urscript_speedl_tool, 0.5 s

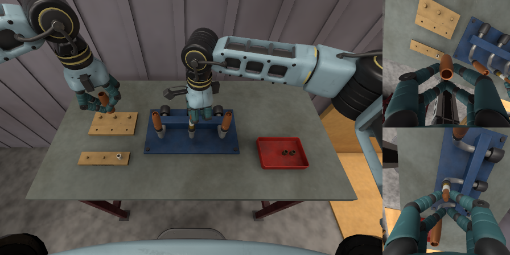R 21 449 336, 0 100 0, -23 1 97, 9, tips 19 -12 131, 19 12 131, -19 9 131, -19 -8 130. L -226 369 314, 0 100 0, 92 0 38, 16, tips 18 16 130, 19 -16 130, -19 -5 126, -19 5 126. Base. Head 0 57. Camera 633, 0 84 55, 100 0 0

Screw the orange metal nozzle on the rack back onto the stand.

speedl(in_tool([0.020, -0.034, 0.000, 0.01, 0.01, 2.13]), a=5) # right
rq_move(255) # right
set_thumb([0.001, 0.026, -0.017]) # right
set_index([0.000, -0.036, -0.031]) # right
set_middle([0.000, -0.036, -0.028]) # right
set_ring([0.000, 0.037, -0.029]) # right
speedl(in_tool([0.000, 0.000, 0.000, 0.00, 0.00, 0.00]), a=5) # left
rq_move(253) # left
set_thumb([0.000, 0.000, 0.000]) # left
set_index([0.000, 0.000, 0.000]) # left
set_middle([0.000, 0.000, 0.000]) # left
set_ring([0.000, 0.000, 0.000]) # left
set_base([0.000, 0.000, 0.000])
set_head([0.00, 0.00])
